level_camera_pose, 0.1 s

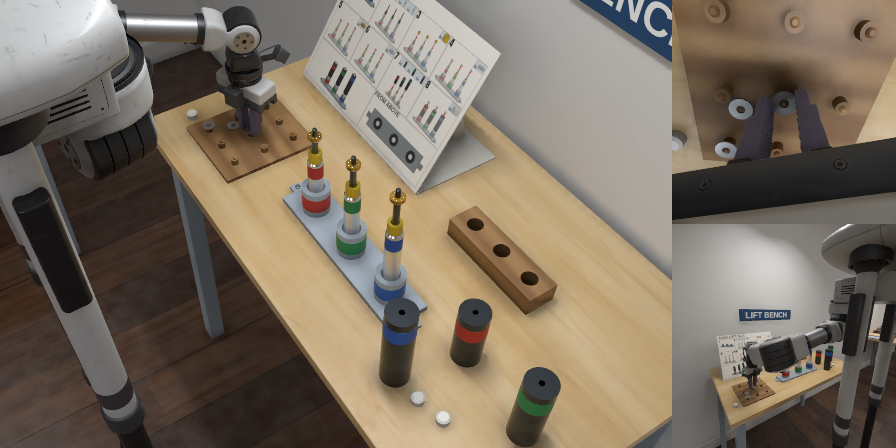R -164 1043 1171, 0 100 0, 79 0 -61, 22. Base. Camera 1074, 0 75 66, 100 0 0
R459761543500600500579500439022 B500500500

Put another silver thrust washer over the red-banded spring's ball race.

R459761543500600500579500439000
